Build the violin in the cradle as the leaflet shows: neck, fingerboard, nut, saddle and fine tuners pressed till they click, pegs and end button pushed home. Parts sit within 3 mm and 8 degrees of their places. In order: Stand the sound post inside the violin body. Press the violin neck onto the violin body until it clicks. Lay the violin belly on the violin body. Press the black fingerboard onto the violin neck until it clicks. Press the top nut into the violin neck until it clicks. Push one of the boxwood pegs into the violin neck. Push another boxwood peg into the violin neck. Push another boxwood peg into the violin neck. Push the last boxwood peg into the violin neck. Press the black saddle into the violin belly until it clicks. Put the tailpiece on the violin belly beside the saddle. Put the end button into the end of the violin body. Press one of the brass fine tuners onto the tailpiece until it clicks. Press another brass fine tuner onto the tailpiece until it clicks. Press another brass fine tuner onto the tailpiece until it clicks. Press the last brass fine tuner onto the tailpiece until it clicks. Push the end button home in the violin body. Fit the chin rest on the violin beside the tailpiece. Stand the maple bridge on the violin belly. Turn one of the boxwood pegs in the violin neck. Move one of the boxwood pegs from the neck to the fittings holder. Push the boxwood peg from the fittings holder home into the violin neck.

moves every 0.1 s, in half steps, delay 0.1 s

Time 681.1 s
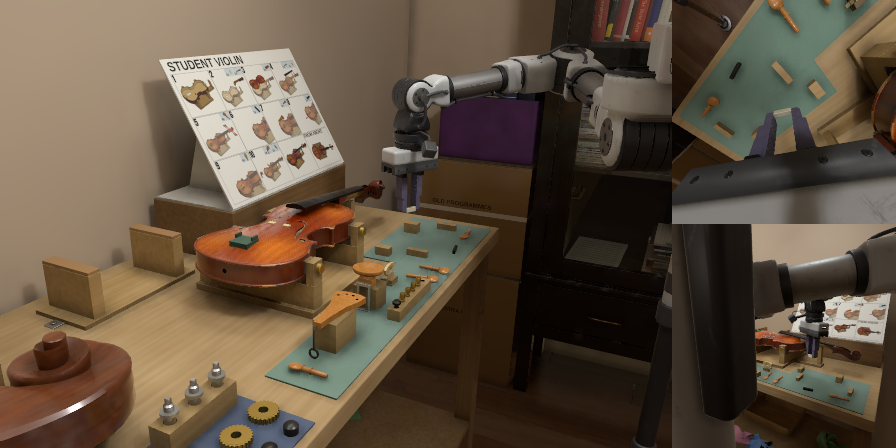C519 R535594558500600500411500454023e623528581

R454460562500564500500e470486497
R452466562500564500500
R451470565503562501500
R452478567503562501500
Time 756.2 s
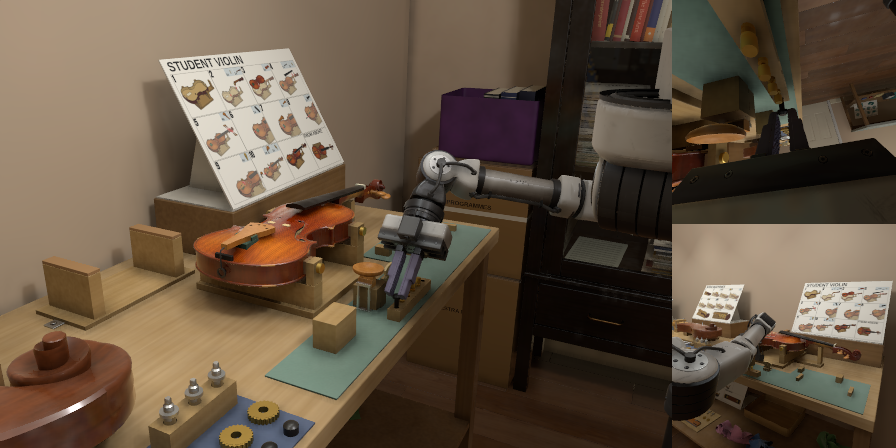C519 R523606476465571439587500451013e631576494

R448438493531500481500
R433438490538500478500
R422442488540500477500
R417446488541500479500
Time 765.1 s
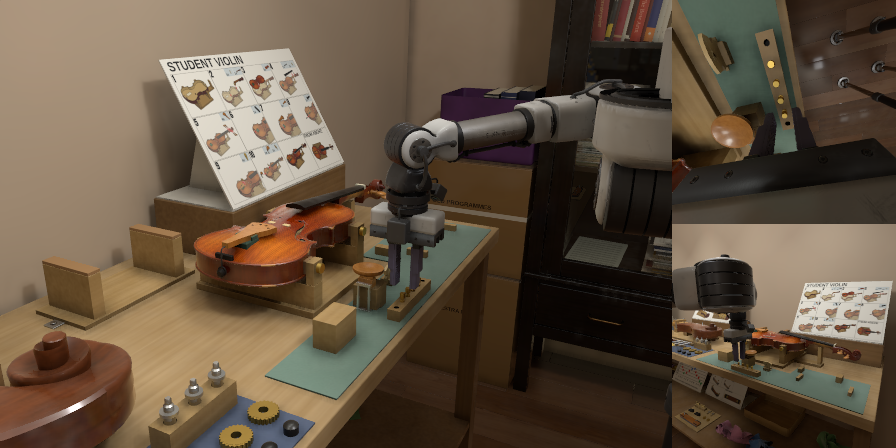C519 R527607484500600500587500451024e614539506

R500516500
hold
hold
R501500502500500500476
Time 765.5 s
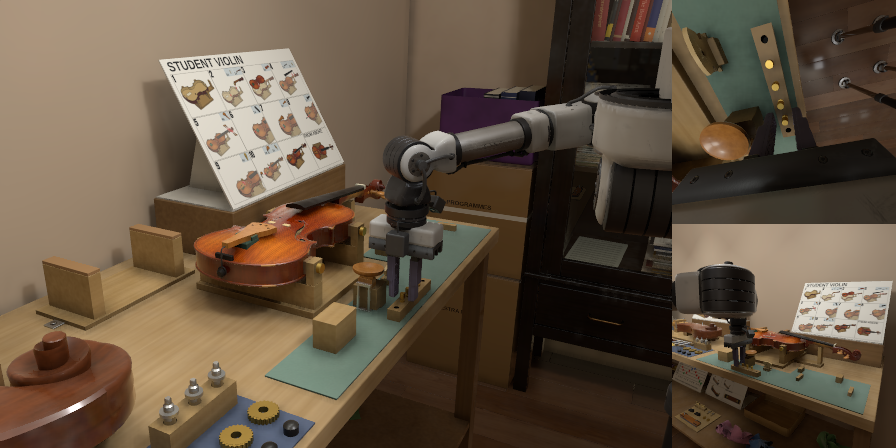C519 R527611484500600500587500451024e614541506

hold
hold
hold
hold
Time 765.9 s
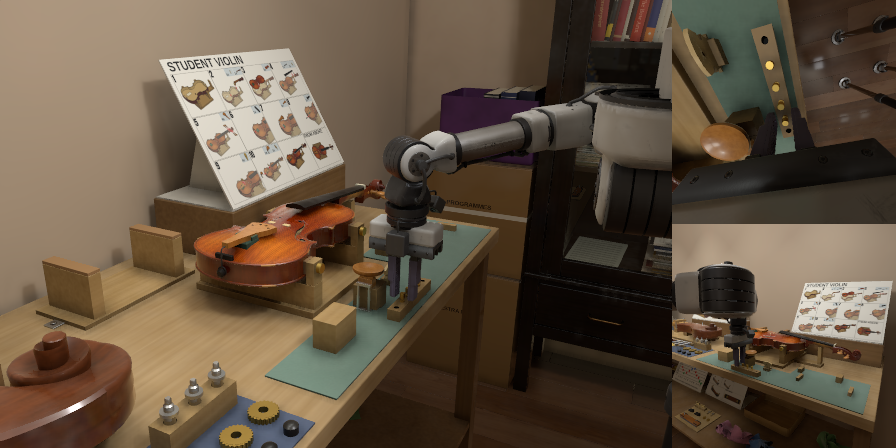C519 R527611484500600500587500451014e614541506

hold
hold
hold
R500482500500498500500
R498462501500494500500
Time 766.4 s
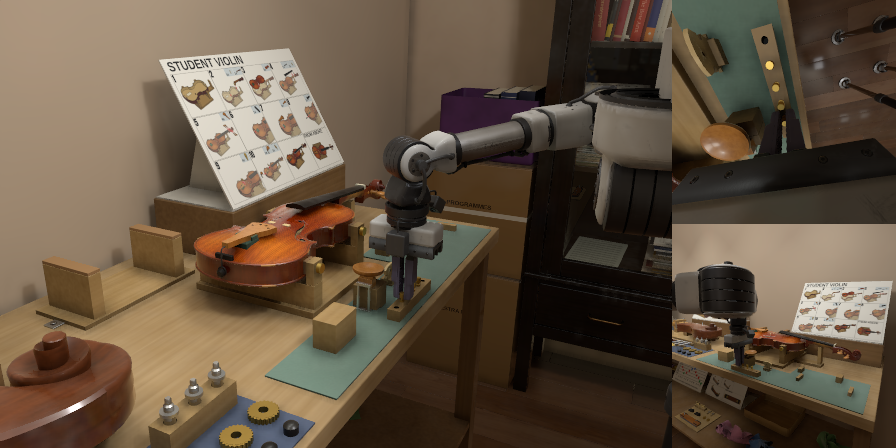C519 R527611484500600500587500451008e614541506

R492442502500480500500e493478499
R482430504500462500500
R465426510500448500500
R447428514500442500500
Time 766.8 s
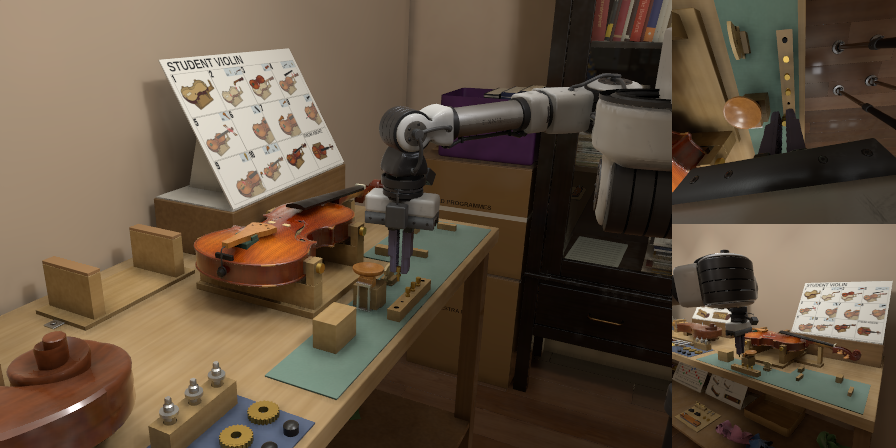C519 R524597485499600501595501470008e613536506

R430438515500440500500
R423448519500440500500
R417460521500440500500
R413468521501440502500
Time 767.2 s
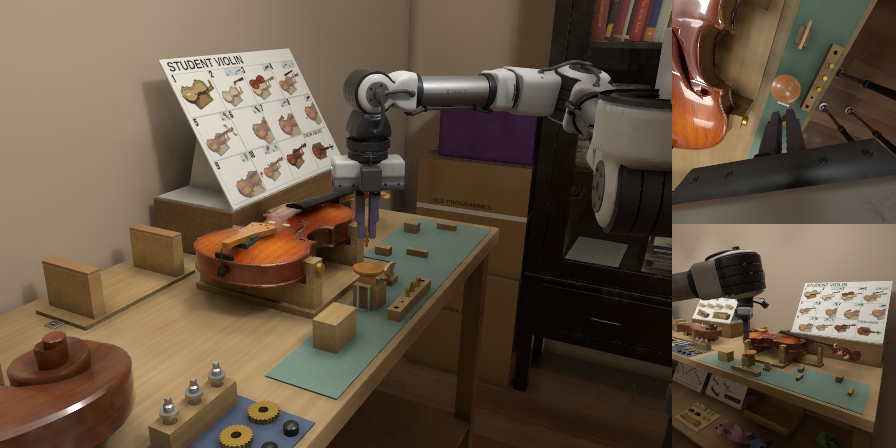C519 R509584488500600500599500514008e599531508

R410474520501440502500
R409478523501440502500
R407484524501440502500
R409490523501440502500
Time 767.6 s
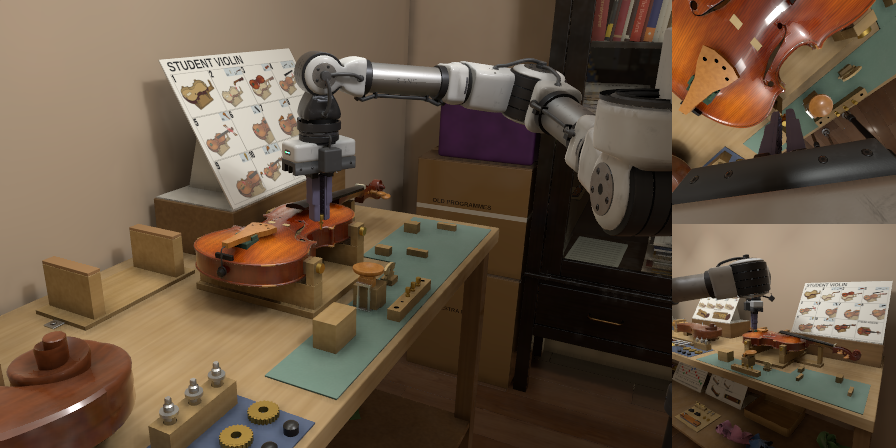C519 R489579492499600499583501556008e581531508

R415496520501444502500
R424500518501452502500
R445504515501464502500
R465506510501478502500
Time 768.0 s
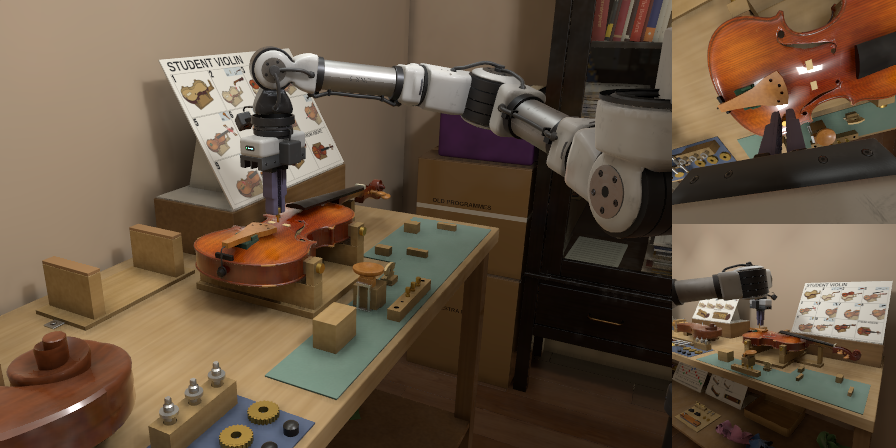C519 R472578496499600499555502583008e563532505

R485504505501490502500
R496502502502496499500
hold
R500500500
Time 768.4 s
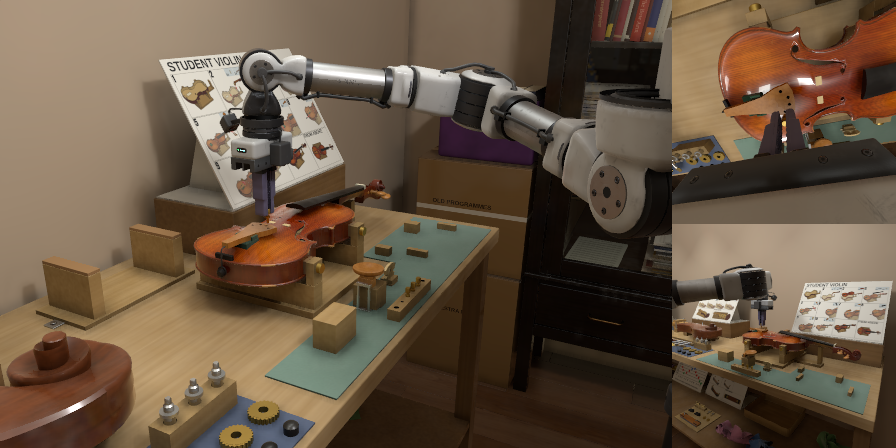C519 R469579497499600499549501587008e559533504

hold
R500508500498500501500
R501514502
R501514502497500499500
R500510500
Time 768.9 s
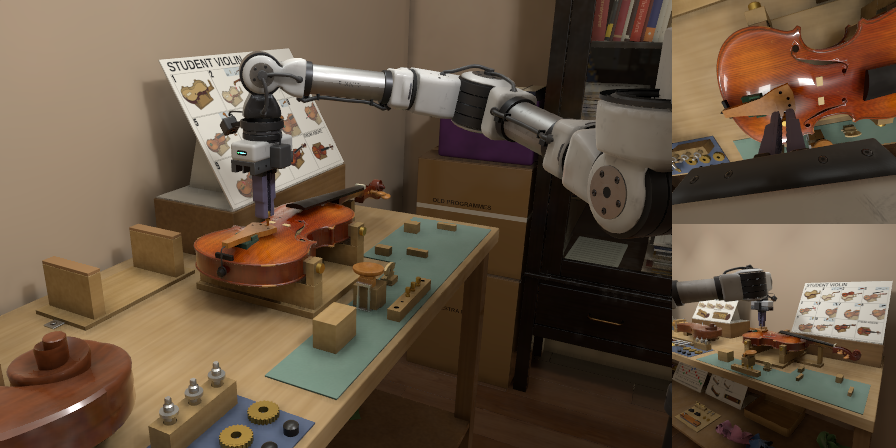C519 R469580497499600499549502587008e559534504

hold
hold
hold
R500510500
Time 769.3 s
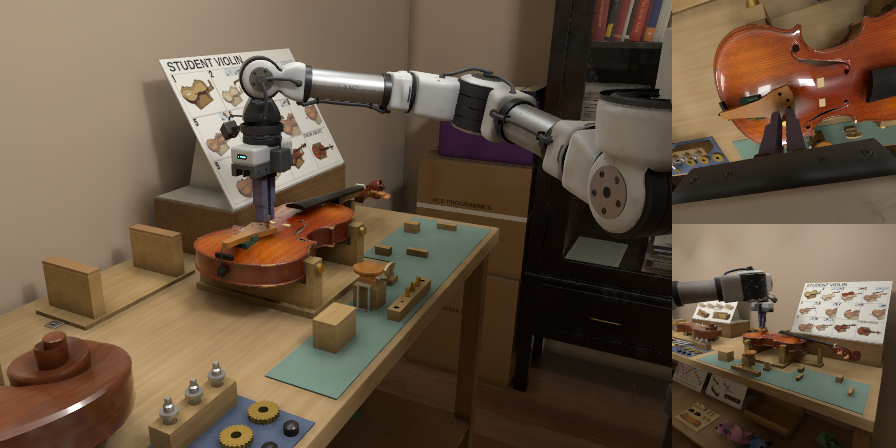C519 R469581497500600498549502587008e559535504

R500518500
R500520500
R500518500
hold
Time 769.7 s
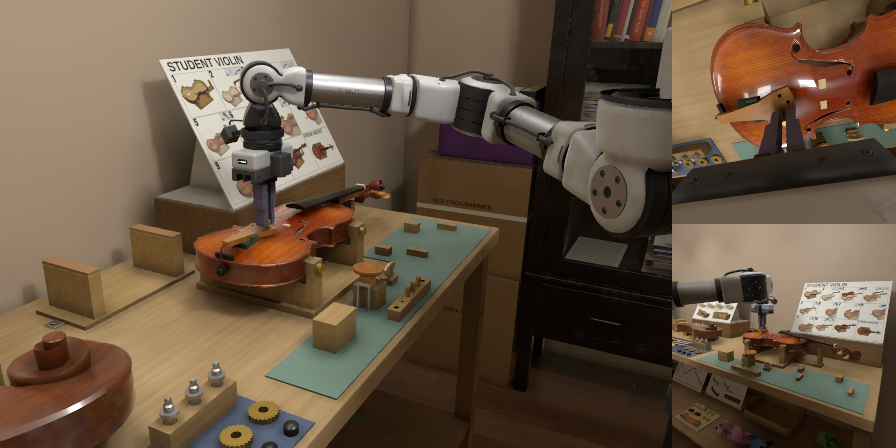C519 R469583497499600498549502587008e559536504

hold
R500506500502500499500
R500498500504500498500
R500496500
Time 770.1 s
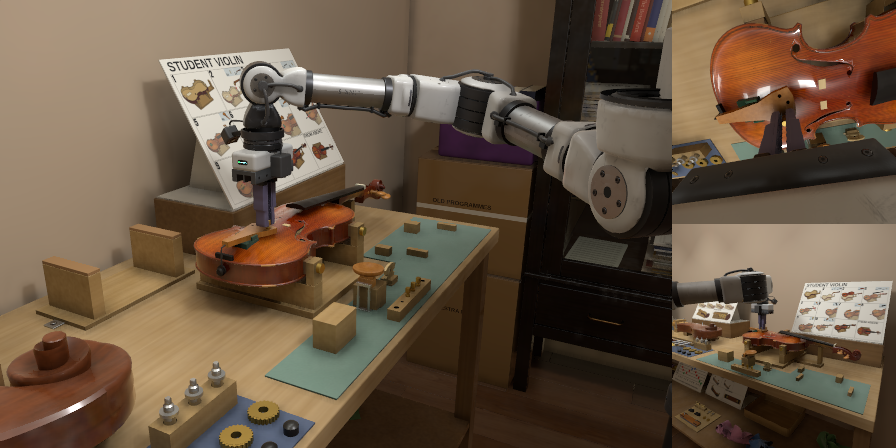C519 R469584497499600499549501587008e559536504

hold
R501498502
hold
hold
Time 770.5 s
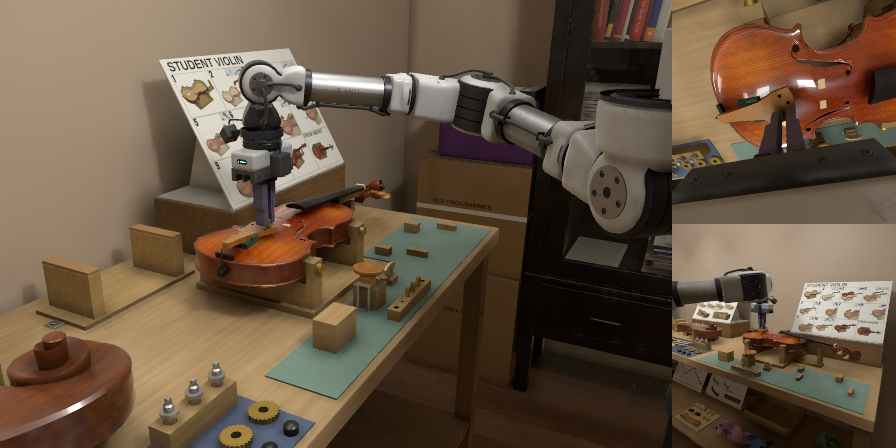C519 R469583497500600500549501587008e559535504

hold
R500500500
R500502500500500500510
R500502500500500500508
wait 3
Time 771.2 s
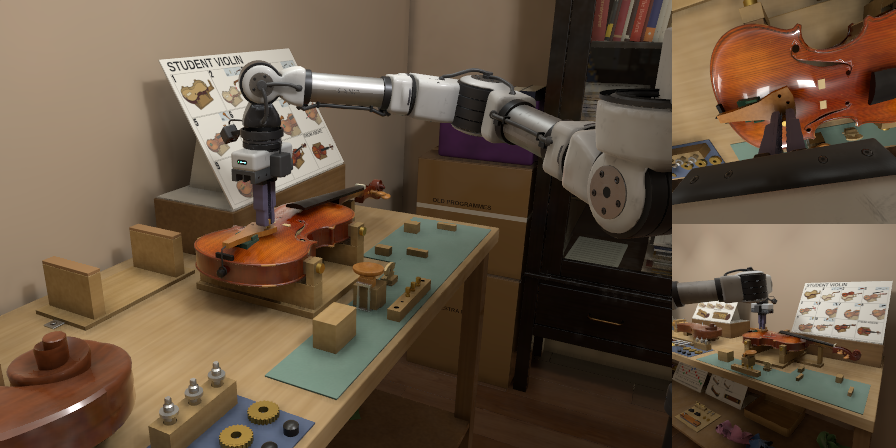C519 R469583497500600500549501587008e559535504

hold
R500498500
R502484499500502500500
R510468498500506500506
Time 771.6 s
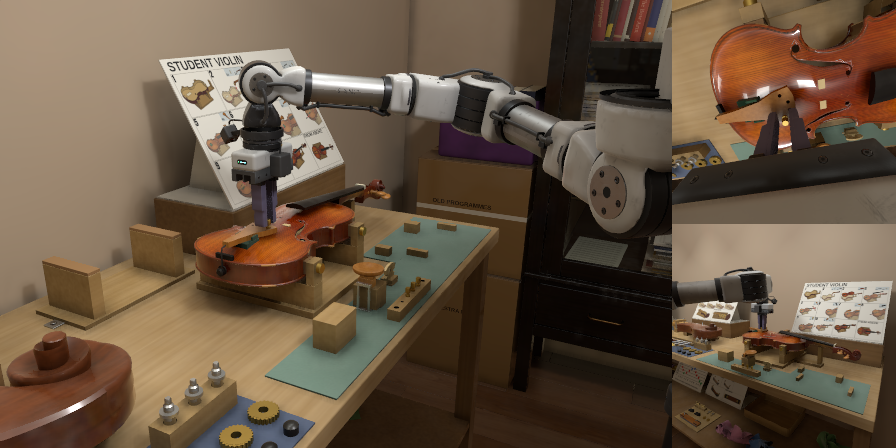C519 R469583497500600500549501587016e559535504

R538458495500522500500
R566458491500540500500
R589464487500554500500
R599474484500558500500
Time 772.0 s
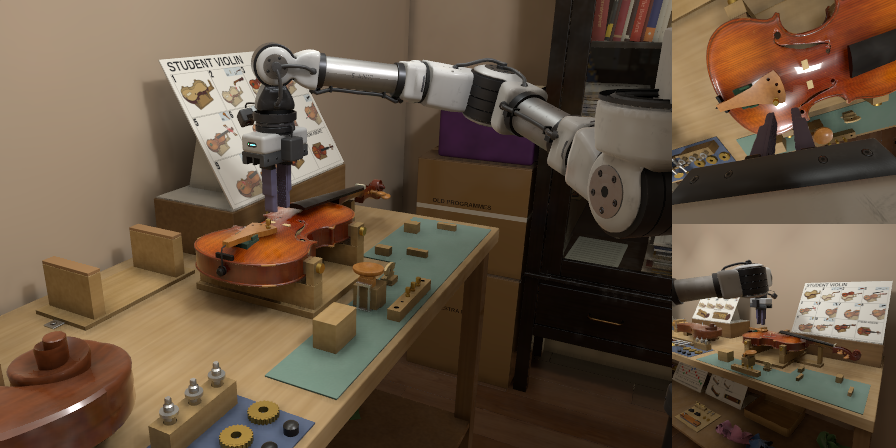C519 R477575496499600500562501578022e566530506

R603488484499560498500
R603498484499560498500
R603512484499560498500
R601524483499560498500
